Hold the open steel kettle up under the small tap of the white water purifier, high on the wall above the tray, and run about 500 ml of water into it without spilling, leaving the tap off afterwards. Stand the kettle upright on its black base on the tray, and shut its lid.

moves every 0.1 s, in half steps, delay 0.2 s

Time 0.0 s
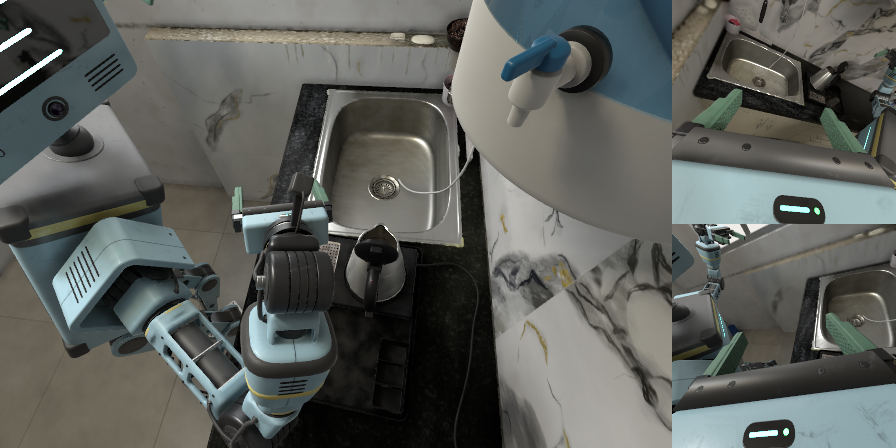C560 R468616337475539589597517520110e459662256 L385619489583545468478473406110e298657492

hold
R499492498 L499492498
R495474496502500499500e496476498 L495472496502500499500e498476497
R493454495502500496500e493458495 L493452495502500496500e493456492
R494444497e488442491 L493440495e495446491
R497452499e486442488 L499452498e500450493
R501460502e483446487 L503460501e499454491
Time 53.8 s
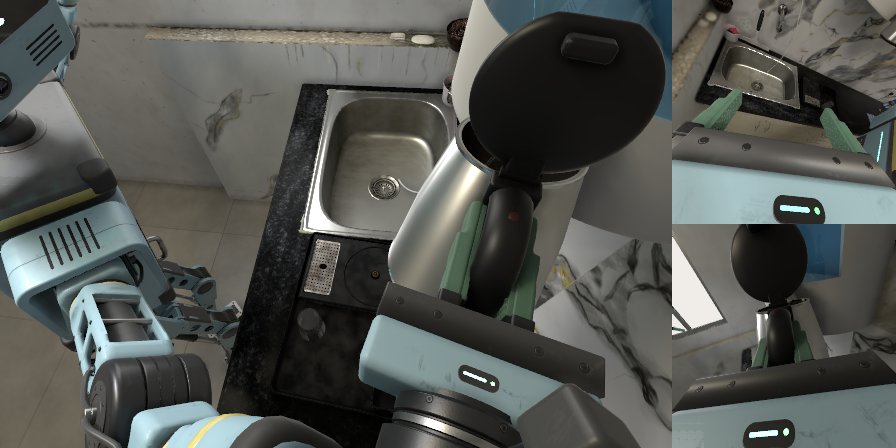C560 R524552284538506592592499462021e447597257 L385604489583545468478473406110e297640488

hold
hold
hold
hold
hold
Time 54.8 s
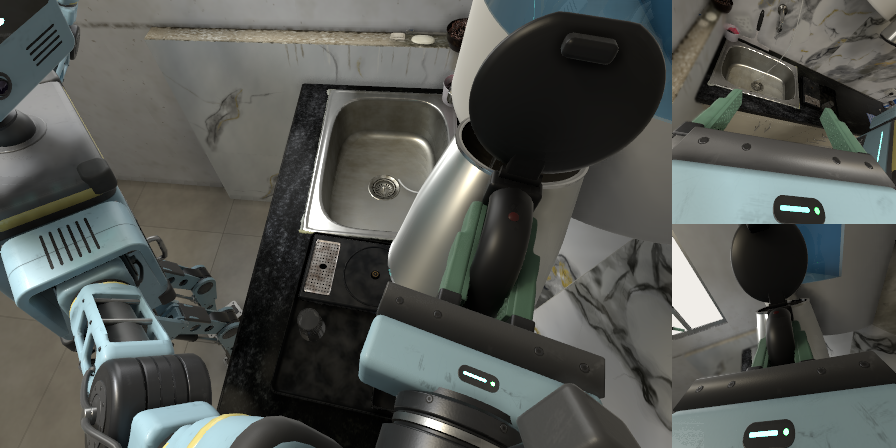C560 R524552284538506592592499462021e447597257 L385604489583545468478473406110e297640488

hold
hold
hold
hold
hold
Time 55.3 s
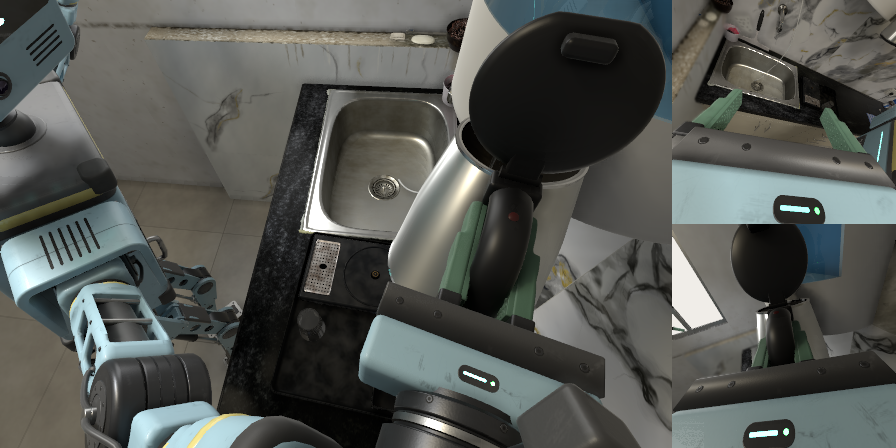C560 R524552284538506592592499462021e447597257 L385604489583545468478473406110e297640488

hold
hold
hold
hold
hold
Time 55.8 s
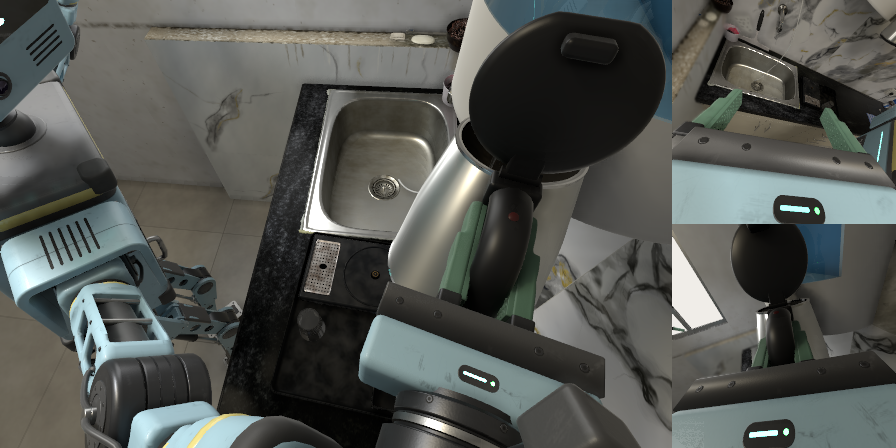C560 R524552284538506592592499462021e447597257 L385604489583545468478473406110e297640488

hold
hold
hold
hold
hold
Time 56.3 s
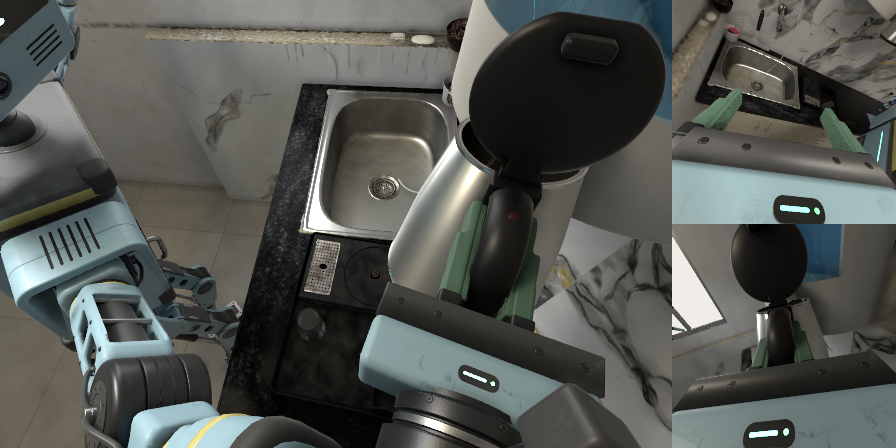C560 R524552284538506592592499462021e447597257 L385604489583545468478473406110e297640488

hold
hold
hold
hold
hold
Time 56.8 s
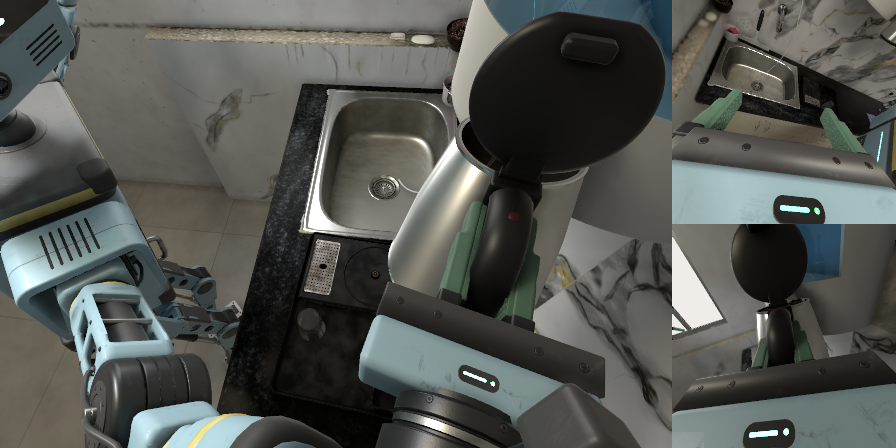C560 R524552284538506592592499462021e447597257 L385604489583545468478473406110e297640488

hold
hold
hold
hold
hold
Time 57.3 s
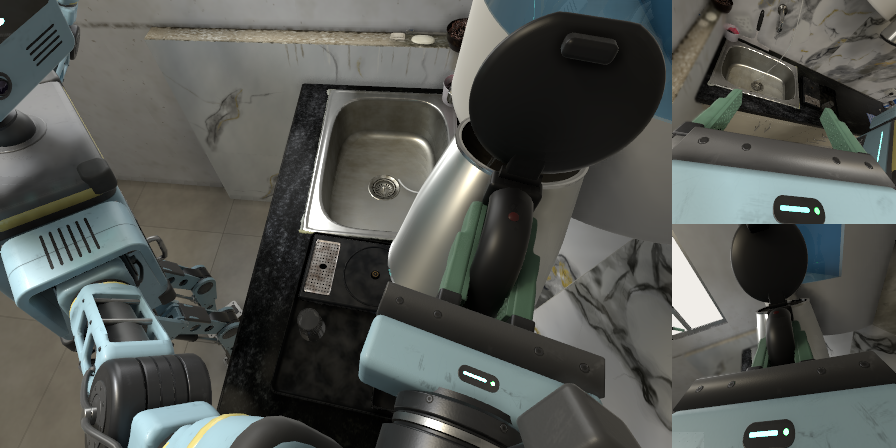C560 R524552284538506592592499462021e447597257 L385604489583545468478473406110e297640488

hold
hold
hold
hold
hold
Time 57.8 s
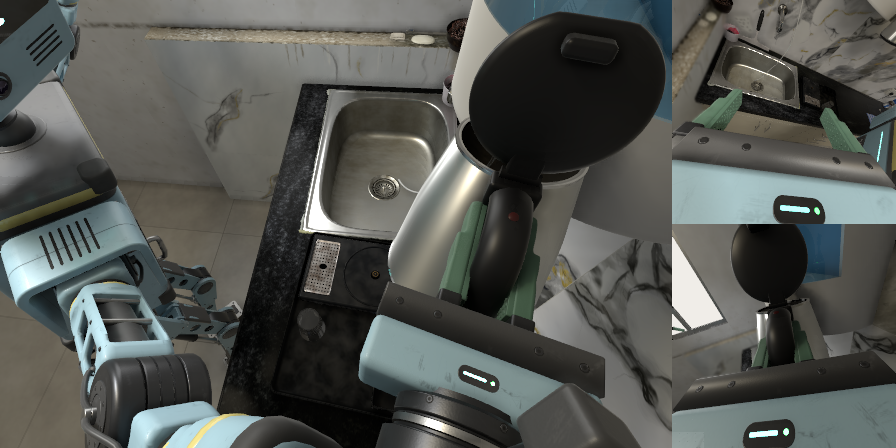C560 R524552284538506592592499462021e447597257 L385604489583545468478473406110e297640488

hold
hold
hold
hold
hold
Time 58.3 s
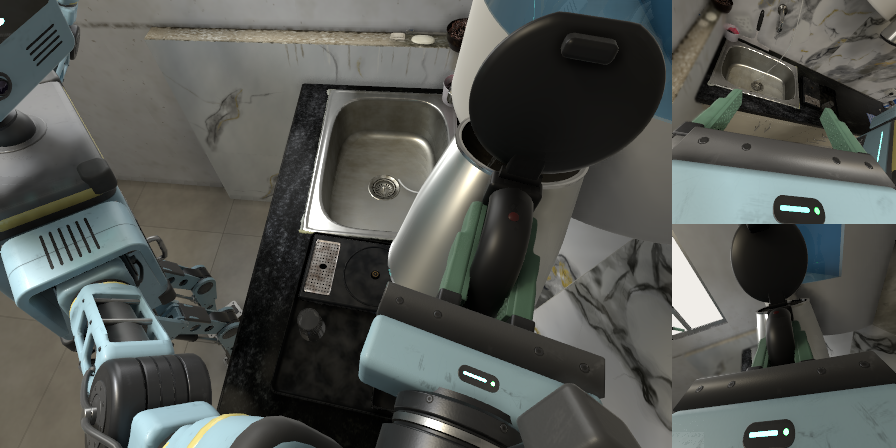C560 R524552284538506592592499462021e447597257 L385604489583545468478473406110e297640488

hold
hold
hold
hold
hold
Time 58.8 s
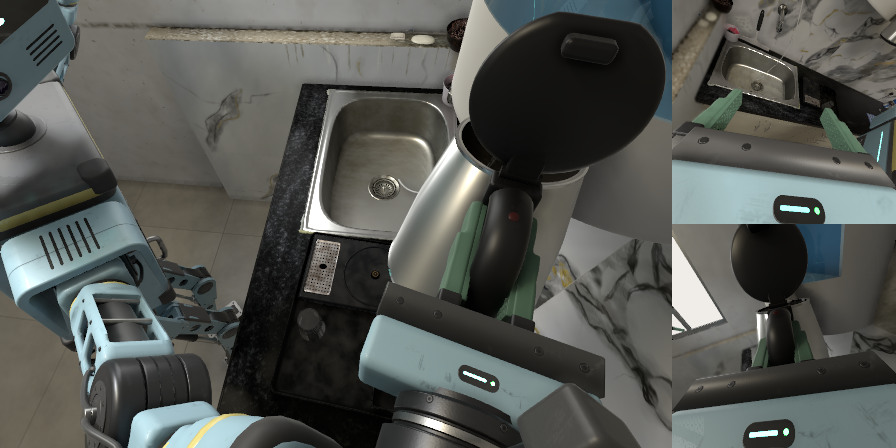C560 R524552284538506592592499462021e447597257 L385604489583545468478473406110e297640488

hold
hold
hold
hold
hold
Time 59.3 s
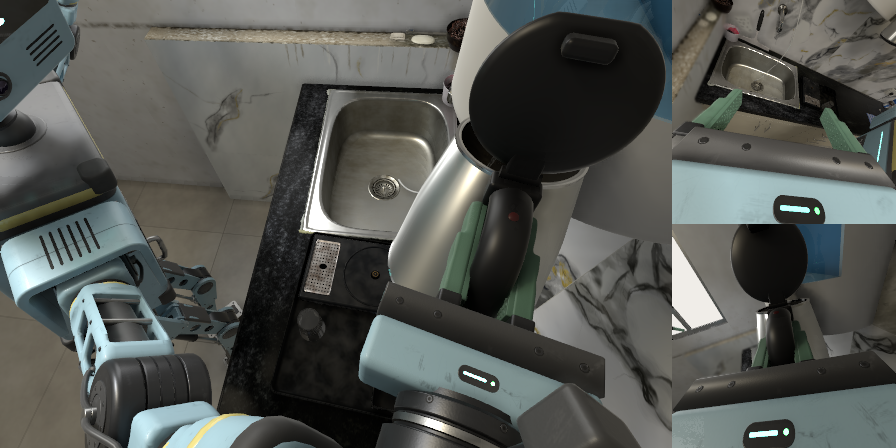C560 R524552284538506592592499462021e447597257 L385604489583545468478473406110e297640488

hold
hold
hold
hold
hold
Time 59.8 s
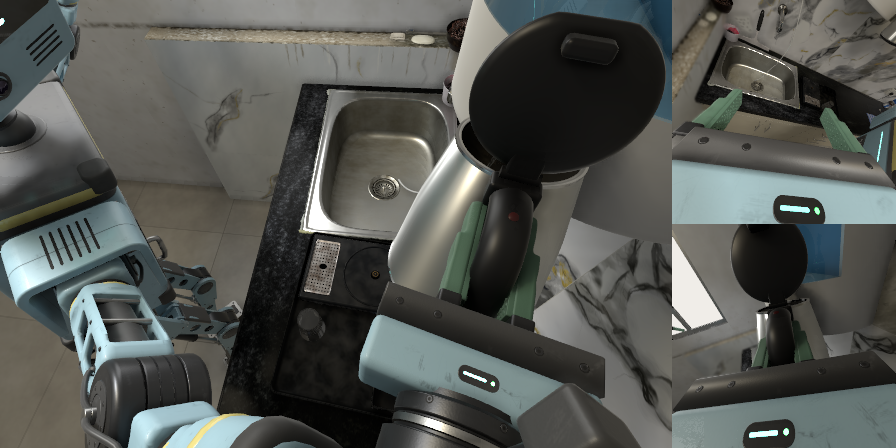C560 R524552284538506592592499462021e447597257 L385604489583545468478473406110e297640488

hold
hold
hold
hold
hold
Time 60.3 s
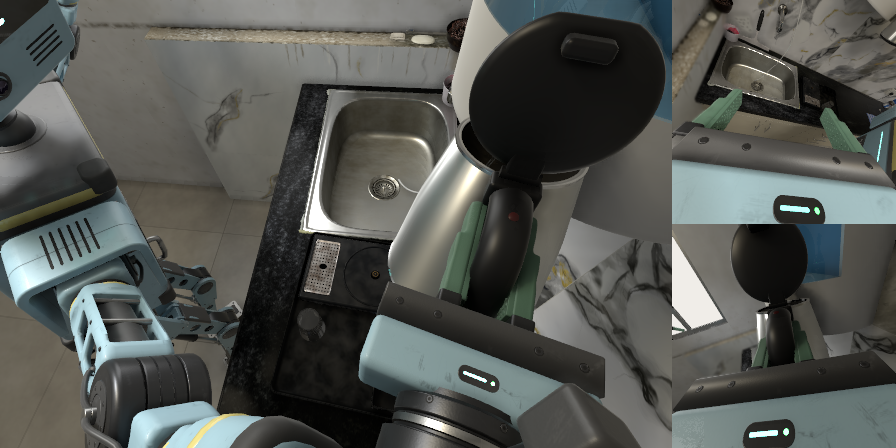C560 R524552284538506592592499462021e447597257 L385604489583545468478473406110e297640488

hold
hold
hold
hold
hold
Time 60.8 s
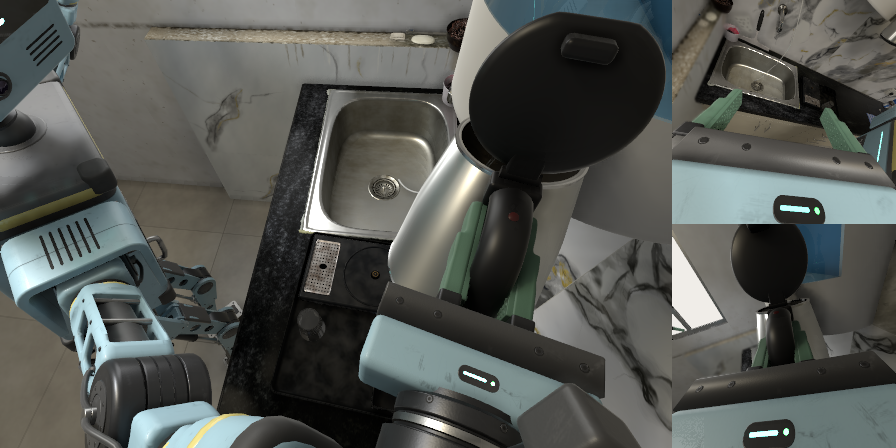C560 R524552284538506592592499462021e447597257 L385604489583545468478473406110e297640488

hold
hold
hold
hold
hold
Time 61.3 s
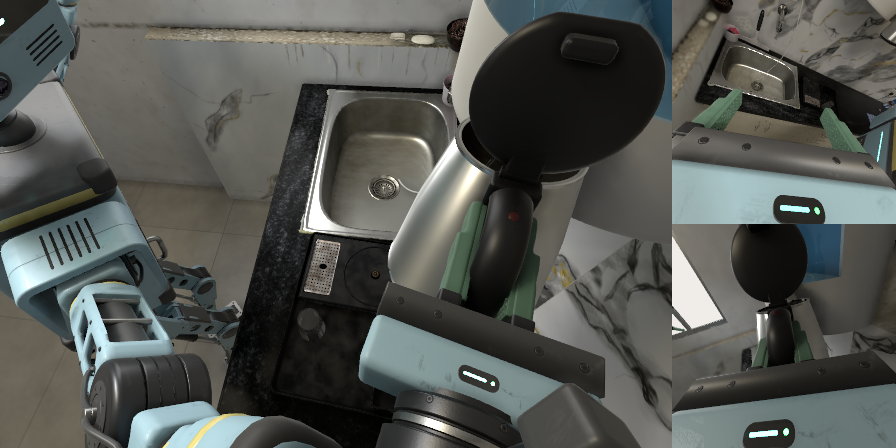C560 R524552284538506592592499462021e447597257 L385604489583545468478473406110e297640488

hold
hold
hold
hold
hold
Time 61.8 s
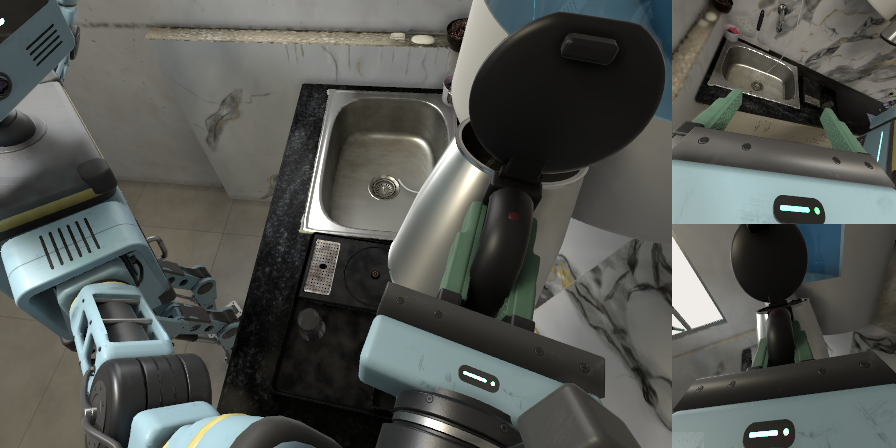C560 R524552284538506592592499462021e447597257 L385604489583545468478473406110e297640488

hold
hold
hold
hold
hold
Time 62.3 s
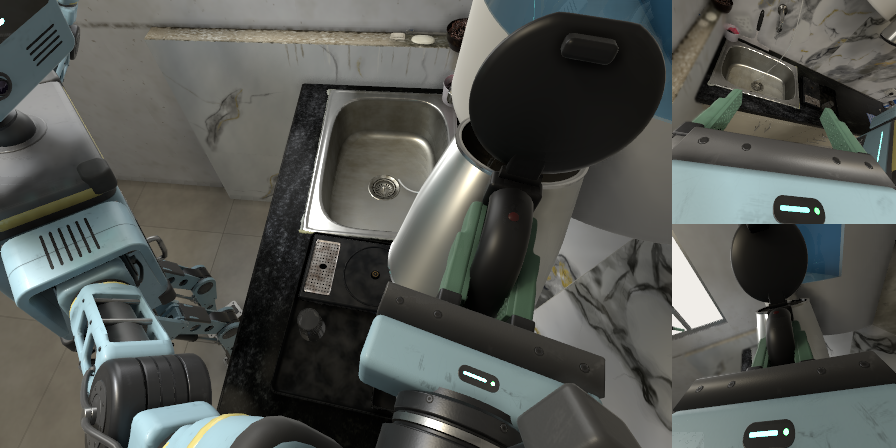C560 R524552284538506592592499462021e447597257 L385604489583545468478473406110e297640488

hold
hold
hold
hold
hold
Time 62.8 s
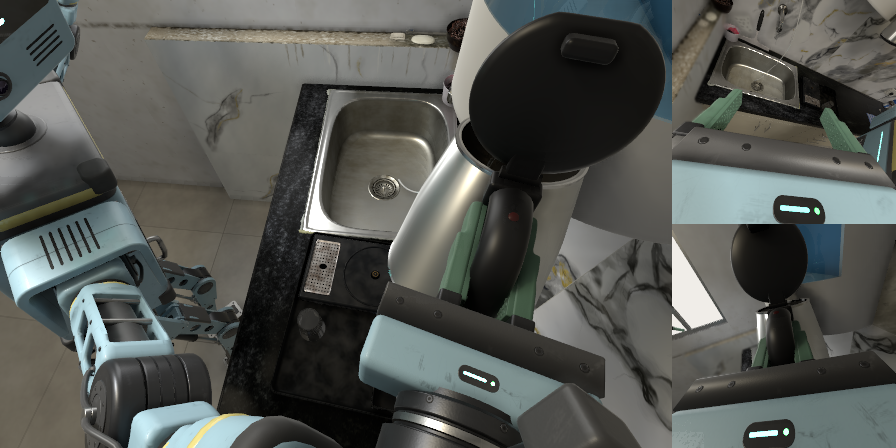C560 R524552284538506592592499462021e447597257 L385604489583545468478473406110e297640488

hold
hold
hold
hold
hold
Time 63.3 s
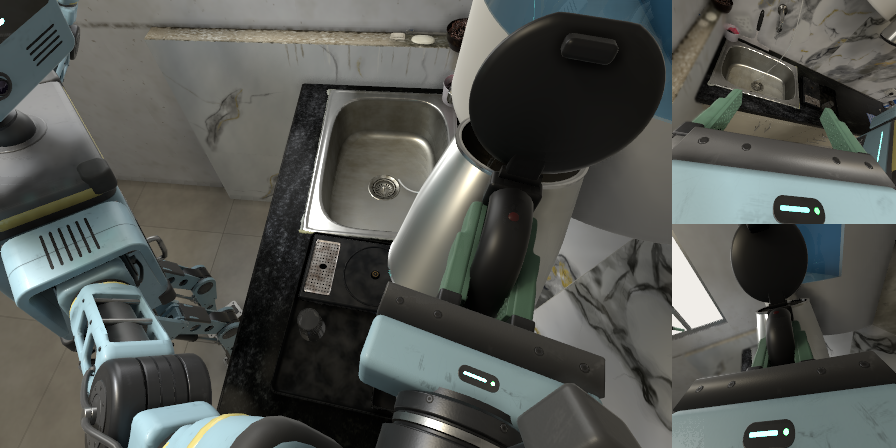C560 R524552284538506592592499462021e447597257 L385604489583545468478473406110e297640488

hold
hold
hold
hold
hold
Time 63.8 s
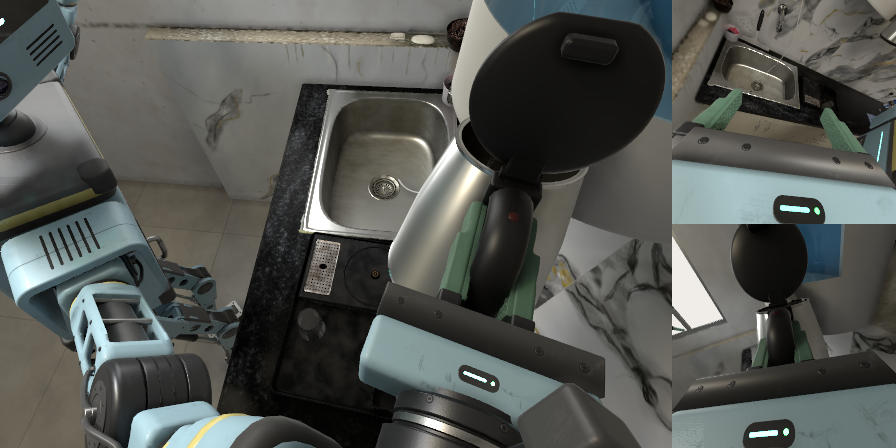C560 R524552284538506592592499462021e447597257 L385604489583545468478473406110e297640488

hold
hold
hold
hold
hold
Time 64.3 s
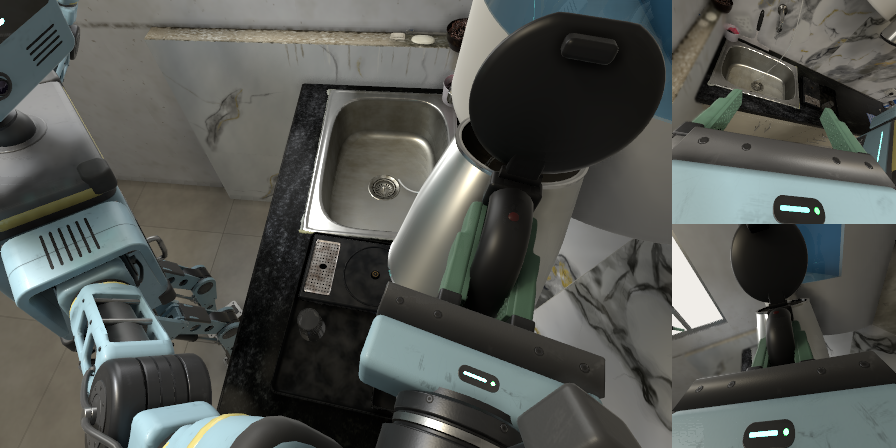C560 R524552284538506592592499462021e447597257 L385604489583545468478473406110e297640488

hold
hold
hold
hold
hold
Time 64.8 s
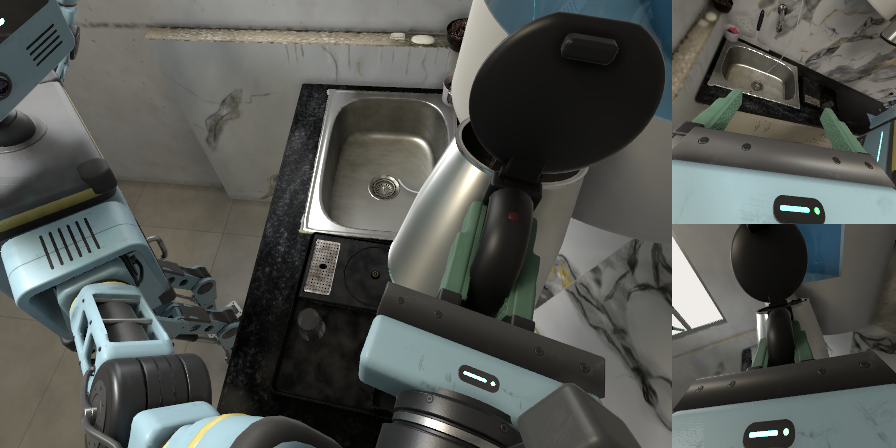C560 R524552284538506592592499462021e447597257 L385604489583545468478473406110e297640488

hold
hold
hold
hold
hold
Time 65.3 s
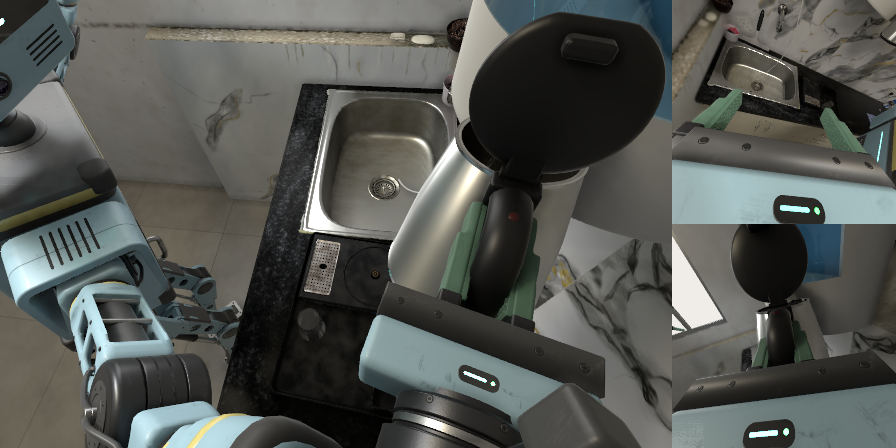C560 R524552284538506592592499462021e447597257 L385604489583545468478473406110e297640488

hold
hold
hold
hold
hold
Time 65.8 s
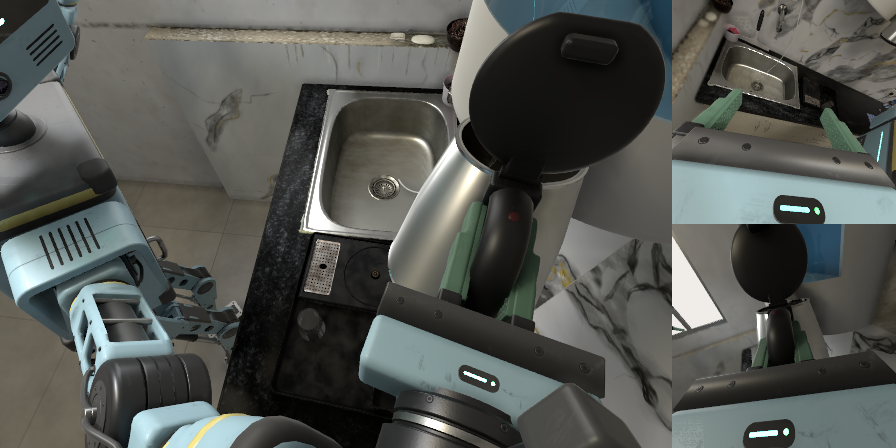C560 R524552284538506592592499462021e447597257 L385604489583545468478473406110e297640488

hold
R498494507
R499494513
R500496515
R498496515
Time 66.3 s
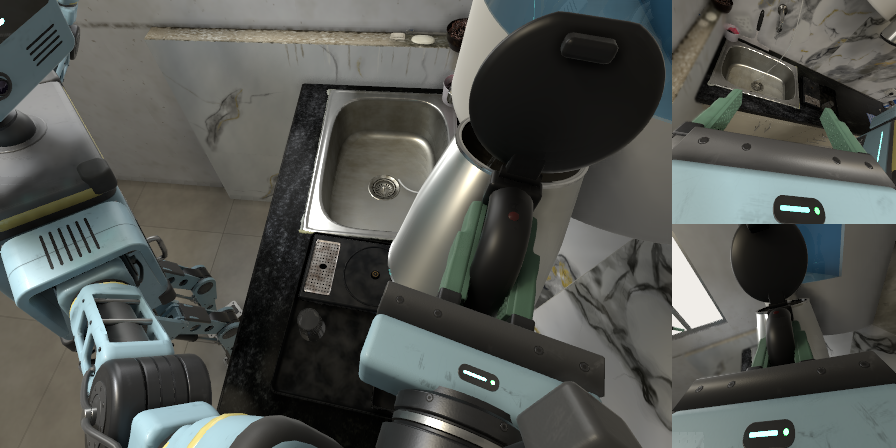C560 R524552285538506592592499462021e447598256 L385604489583545468478473406110e297640488

R493494512
R491494511
R489496513
R490496515
R488494516
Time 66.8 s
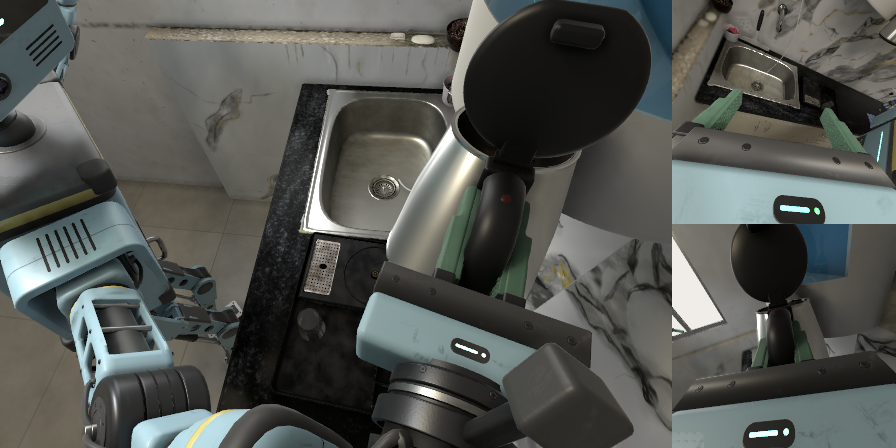C560 R524553288539505592592499461021e446600254 L385604489583545468478473406110e297640488

R488496516
R490496515
R492496515
R493496512501500502500
R493496512
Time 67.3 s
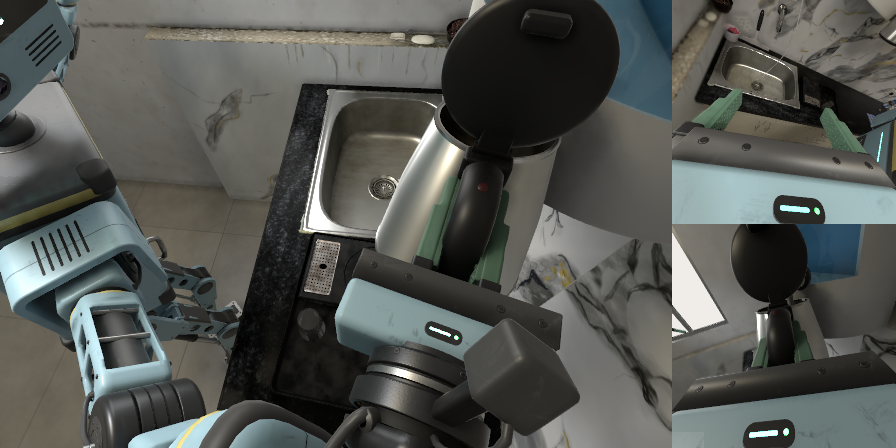C560 R521552290538505592592499462021e445604251 L385604489583545468478473406110e297640488

R493496512
R494496510
R493496506
R492496502
R491496498
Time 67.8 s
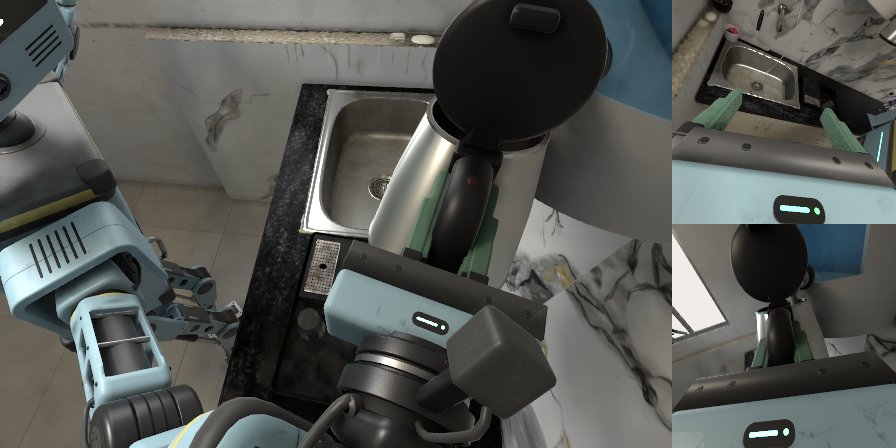C560 R519552291539504592592500461021e444605249 L385604489583545468478473406110e297640488

R493494496
hold
R496494499
hold
hold
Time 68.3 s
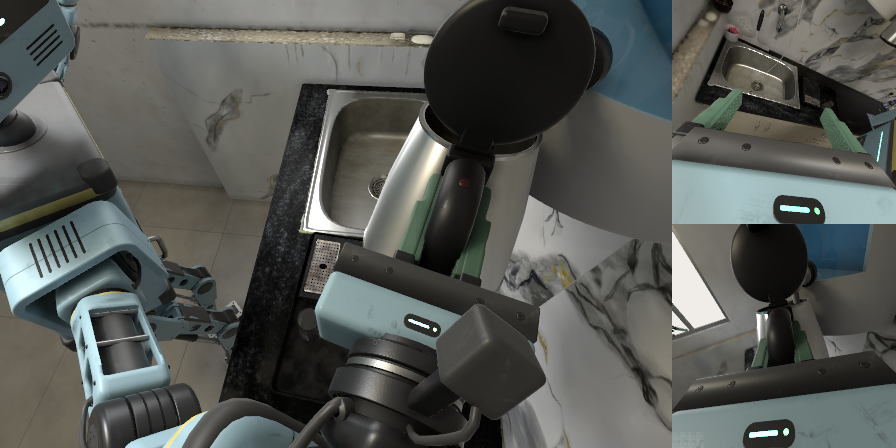C560 R518553290538507592592500462021e444605249 L385604489583545468478473406110e297640488

R492510494
R487528489503502497500
R480544489505502496500
R474552497507500496500
R467564507510498497500
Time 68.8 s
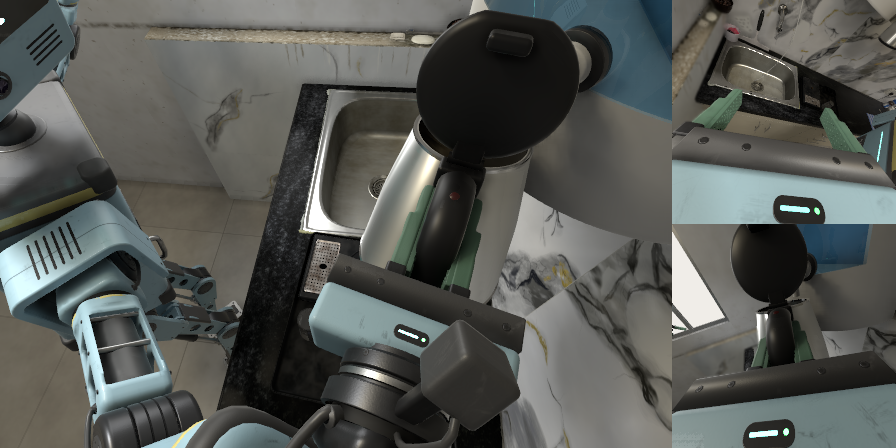C560 R517556289539507592592499461021e444610246 L385604489583545468478473406110e297640488

R462570514509498495500
R466574522509496495500e514620513
R472580526509494495500e508616521
R481588530510494497500
R489590536510494497500
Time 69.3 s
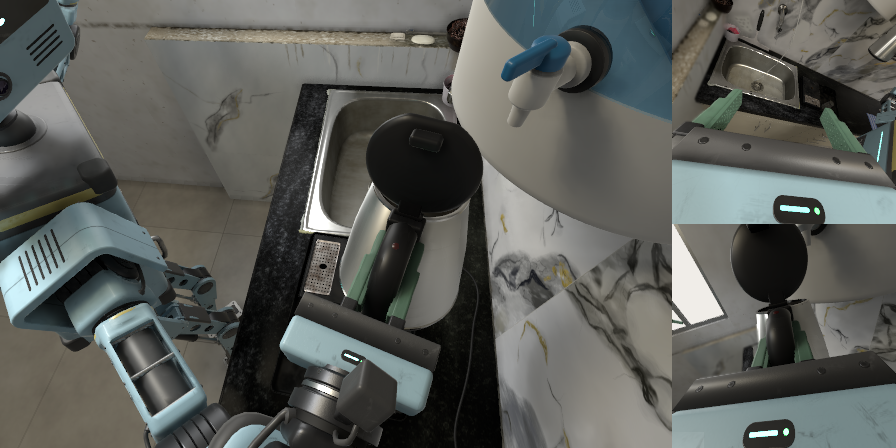C560 R509575291539501592592499461021e447641245 L385604489583545468478473406110e297640488

R498594544508492498500
R500594548508490498500
R502594547508492498500
R502596545508492498500
R502596545508492498500
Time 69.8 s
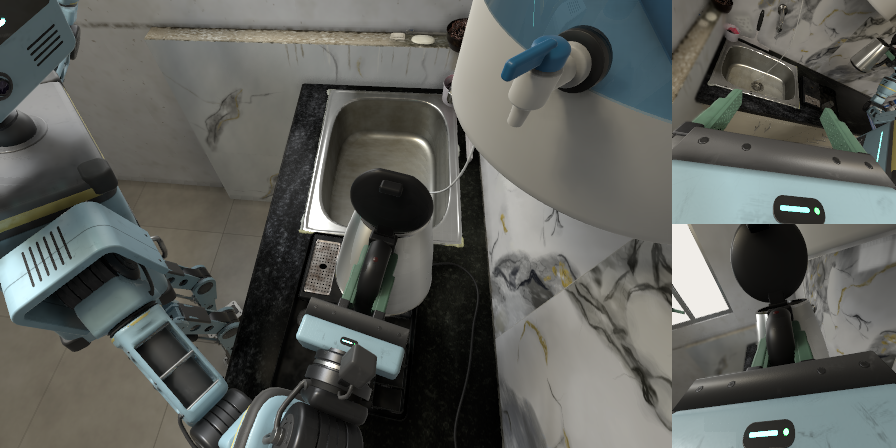C560 R507601301533496594594499467021e446669254 L385604489583545468478473406110e297640488

R502594545508492498500
R502592547508492498500
R502592547508492498500
R502592547508492498500
R502592545510492497500
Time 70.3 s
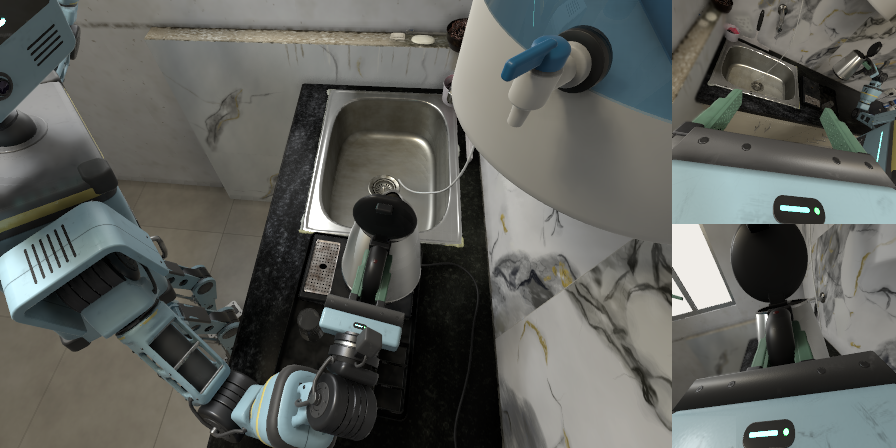C560 R509629313527492596596499473021e439689264 L385604489583545468478473406110e297640488

R502594547510492499500
R502592545508492500500
R499584535508492498500
R499574525508494498500e481526536
R498564515e484522531
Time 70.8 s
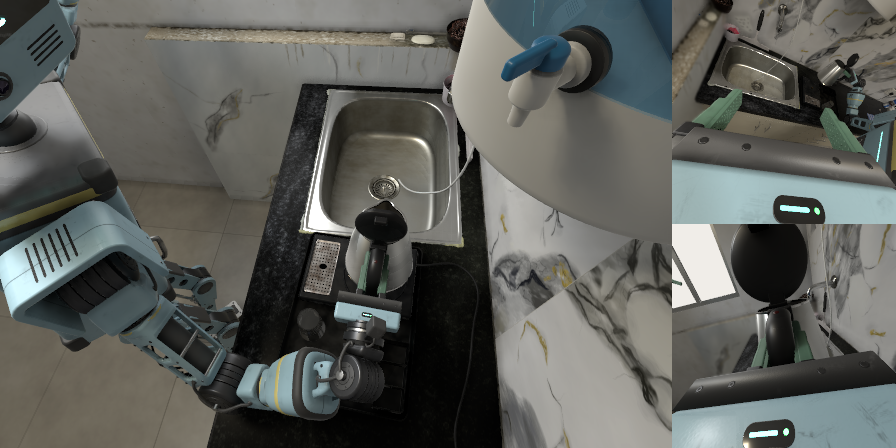C560 R510653325521488597598499479021e431701275 L385604489583545468478473406110e297640488

R498556507e484518525
R496554501508500498500
R498552499
R496540499506498500500
R496524501
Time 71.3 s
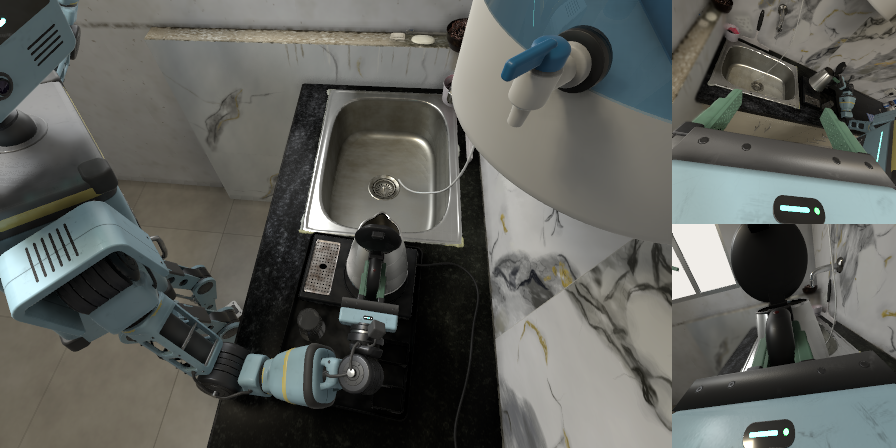C560 R511674329518486597598499482021e426707282 L385604489583545468478473406110e297640488

R498516501506500498500
R498514501
R498510499
R498506499506500500500
R498504501
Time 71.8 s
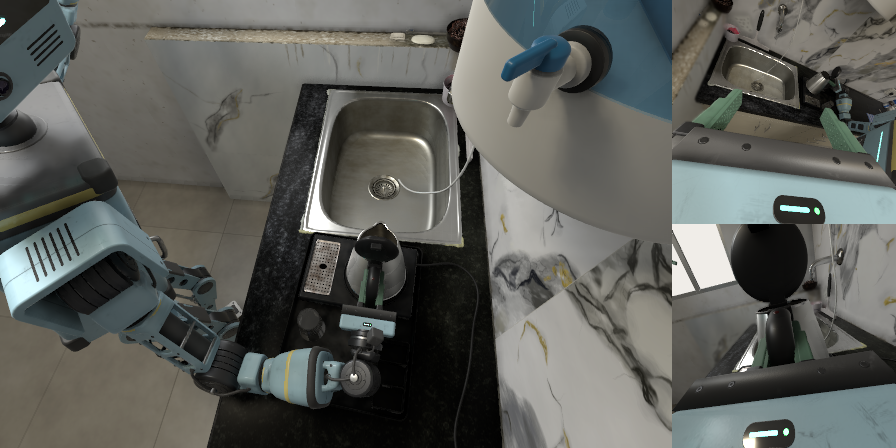C560 R510685329518485597598499482021e424708283 L385604489583545468478473406110e297640488

hold
hold
R500496500
hold
hold
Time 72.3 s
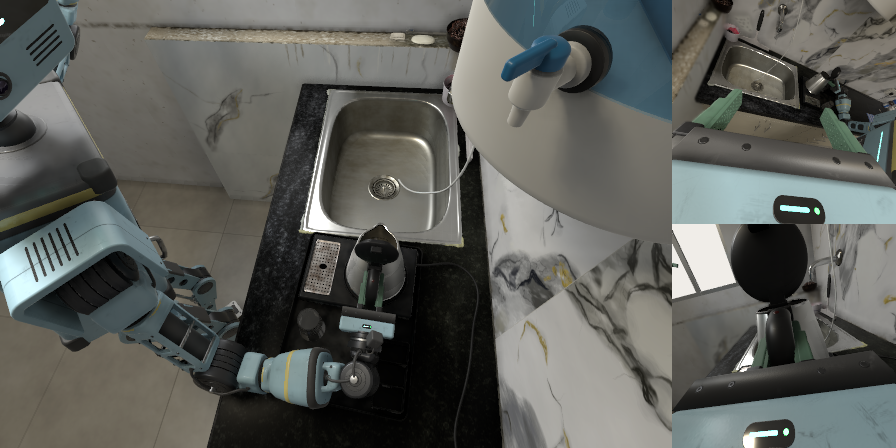C560 R510686328518483597598500482021e424708284 L385604489583545468478473406110e297640488

hold
hold
hold
hold
hold
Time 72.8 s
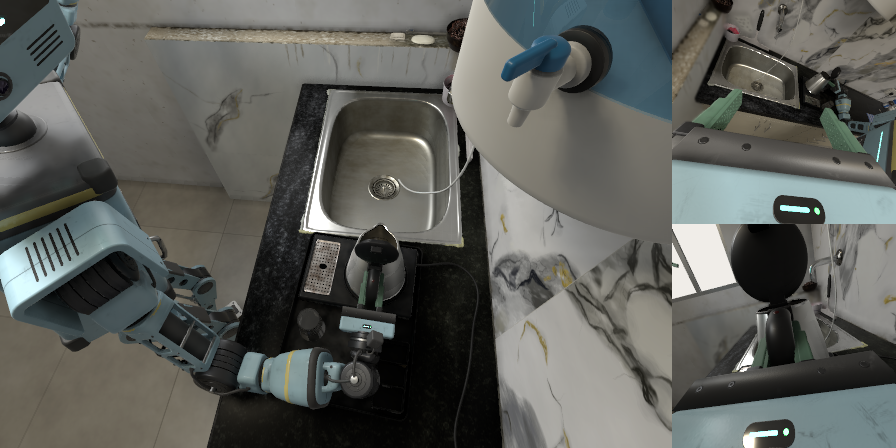C560 R510686328518483597598500482021e424708284 L385604489583545468478473406110e297640488

R500496500502500499521
R500500500500500500500
hold
R498500501
hold
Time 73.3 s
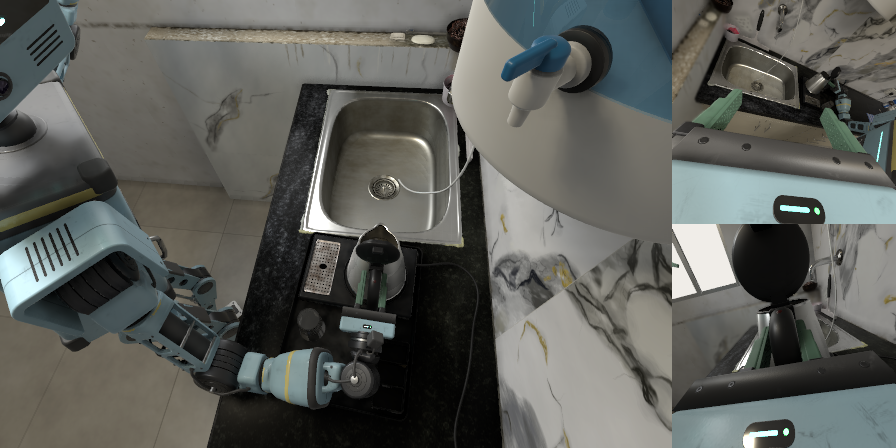C560 R510686328518483597598500482040e424708283 L385604489583545468478473406110e297640488

R497500490
R495496474498498501500
R494476471490498503500
R498448478480500503492
R500426494472500505500
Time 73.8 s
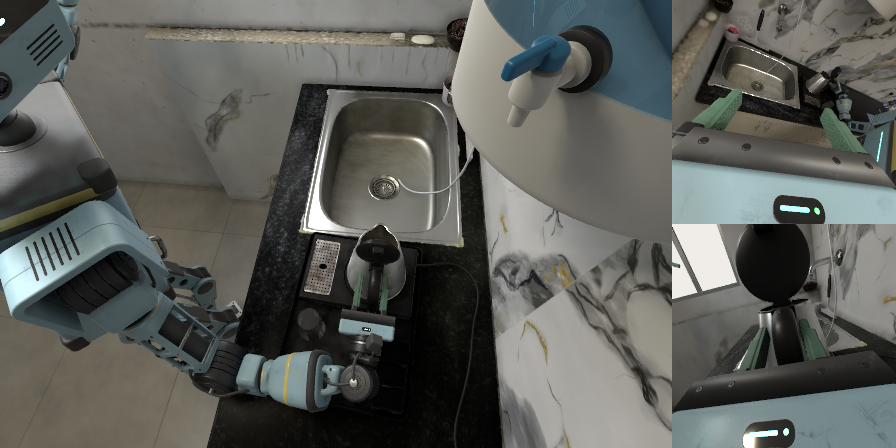C560 R510685326517483597598500483042e424708282 L385604489583545468478473406110e297640488

R503414512469500506500
R507424527469500506500
R508440537470500504500e548452470
R509464541472500503500
R510484543472500505500
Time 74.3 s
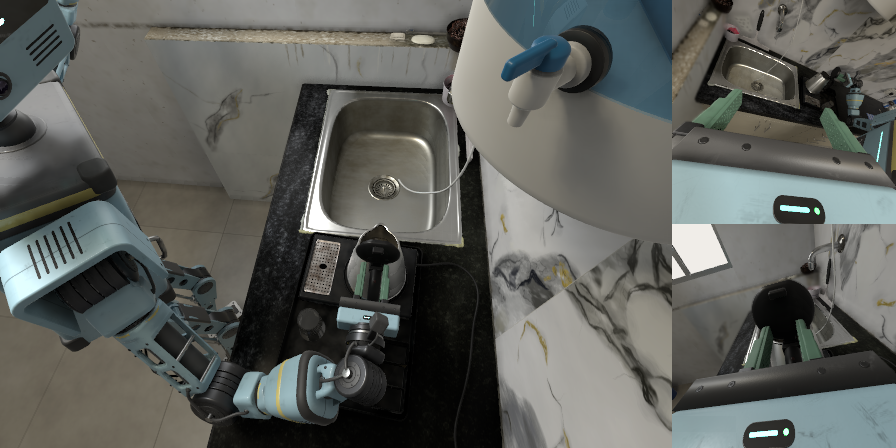C560 R510667327517508598599500483034e431697268 L385604489583545468478473406110e297640488

R507500540474500505500
R506508536476500504500
R506512531476500504500
R506516529476500504500
R505520526478500504500
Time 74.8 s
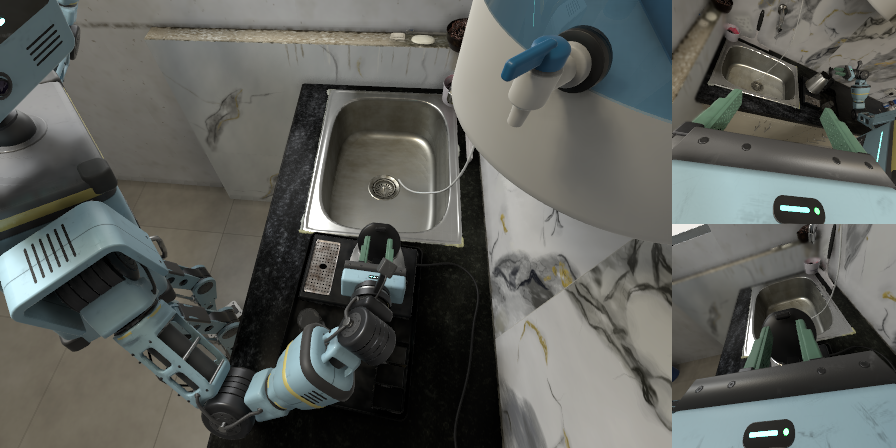C560 R512663337516531594599500483034e441687264 L385604489583545468478473406110e297640488

R505522526478500504500
R504522524480500503500
R504522524482500503500
R503522520486500502500
R502520516488500501500
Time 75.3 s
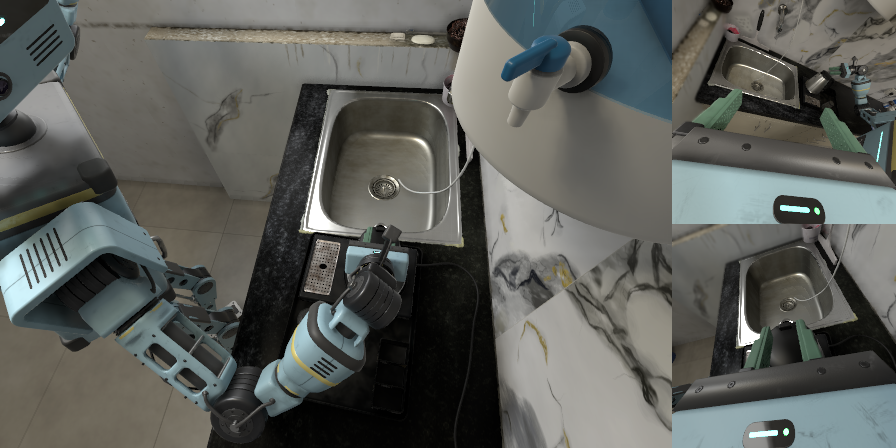C560 R513668345514553584598500483034e448678264 L385604489583545468478473406110e297640488

R501518510
R501514504498500501500
R500514500
R500512500
R500514500
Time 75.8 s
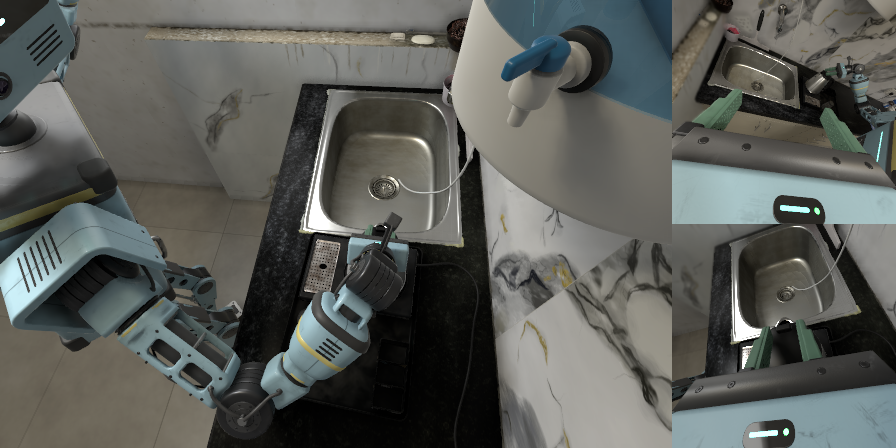C560 R514674348514560579598500483034e451676265 L385604489583545468478473406110e297640488

R500520500
R500520500
R500520500
hold
hold
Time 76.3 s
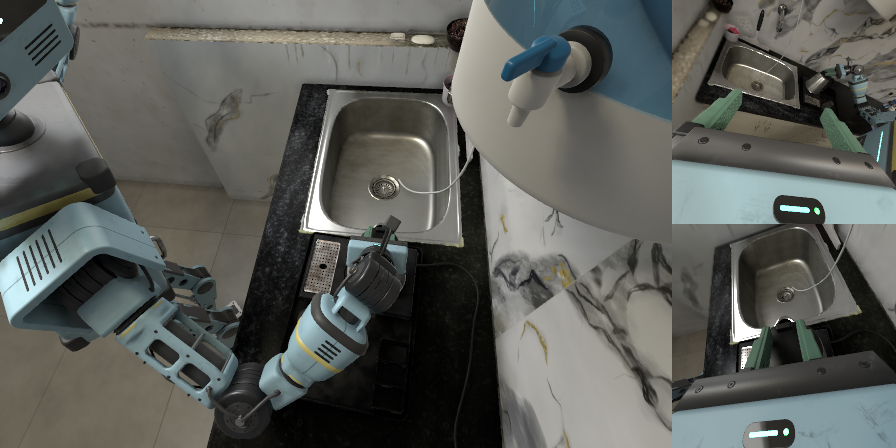C560 R514675348514559580598500483034e450678265 L385604489583545468478473406110e297640488

R501496496
R499474490496500501540
R499444482498500501540e513476494
R494428469498500501540
R490428449500500500528
